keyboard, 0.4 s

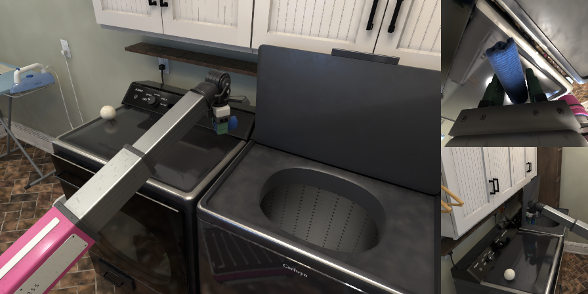R 6 553 984, 5 100 6, 35 4 -93, 41. Camera 1639, 1 55 84, 100 -1 0

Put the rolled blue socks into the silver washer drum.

> d74 r1 s58 q1 x9
